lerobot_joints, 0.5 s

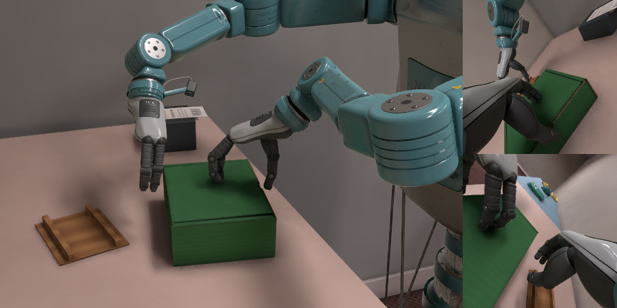R joints 96 20 -101 54 132 -50 -70, 638 -67 96, 14 9 -99, 9 99 10, 30, tips 15 25 124, 21 69 125, 4 69 125. L joints 86 14 -94 112 30 -81 83, 475 -50 86, 13 -4 -99, -93 33 -14, 71, tips 15 -3 124, 21 -89 126, 4 -90 125. Torso joints 258. Base. Camera 733 835 525, -24 -89 -39, -97 26 0
{"right_j1.pos": 96.4, "right_j2.pos": 19.9, "right_j3.pos": -101.2, "right_j4.pos": 53.7, "right_j5.pos": 132.1, "right_j6.pos": -49.9, "right_j7.pos": -70.4, "right_grip.pos": 31, "right_thumb_x.pos": 15.0, "right_thumb_y.pos": 24.6, "right_thumb_z.pos": 124.1, "right_index_x.pos": 21.2, "right_index_y.pos": 69.3, "right_index_z.pos": 125.1, "right_middle_x.pos": 4.2, "right_middle_y.pos": 69.2, "right_middle_z.pos": 125.4, "left_j1.pos": 85.5, "left_j2.pos": 14.2, "left_j3.pos": -94.2, "left_j4.pos": 111.8, "left_j5.pos": 30.0, "left_j6.pos": -80.9, "left_j7.pos": 83.3, "left_grip.pos": 74, "left_thumb_x.pos": 14.6, "left_thumb_y.pos": -3.4, "left_thumb_z.pos": 124.5, "left_index_x.pos": 21.4, "left_index_y.pos": -89.2, "left_index_z.pos": 125.7, "left_middle_x.pos": 4.2, "left_middle_y.pos": -90.4, "left_middle_z.pos": 124.9, "t1.pos": 258.5, "forward.pos": 0.0, "left.pos": 0.0, "turn_left.pos": 0.0}

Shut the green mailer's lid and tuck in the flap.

{"right_j1.pos": 107.1, "right_j2.pos": 50.4, "right_j3.pos": -116.7, "right_j4.pos": 98.3, "right_j5.pos": 116.0, "right_j6.pos": -12.4, "right_j7.pos": -52.3, "right_grip.pos": 31, "right_thumb_x.pos": 15.2, "right_thumb_y.pos": 24.4, "right_thumb_z.pos": 124.1, "right_index_x.pos": 21.3, "right_index_y.pos": 70.0, "right_index_z.pos": 125.1, "right_middle_x.pos": 4.2, "right_middle_y.pos": 69.0, "right_middle_z.pos": 125.1, "left_j1.pos": 86.5, "left_j2.pos": 13.9, "left_j3.pos": -92.8, "left_j4.pos": 110.3, "left_j5.pos": 34.6, "left_j6.pos": -80.5, "left_j7.pos": 81.0, "left_grip.pos": 75, "left_thumb_x.pos": 15.0, "left_thumb_y.pos": -3.9, "left_thumb_z.pos": 124.5, "left_index_x.pos": 21.4, "left_index_y.pos": -90.4, "left_index_z.pos": 125.7, "left_middle_x.pos": 4.0, "left_middle_y.pos": -89.5, "left_middle_z.pos": 125.9, "t1.pos": 258.4, "forward.pos": 0.0, "left.pos": 0.0, "turn_left.pos": 0.0}
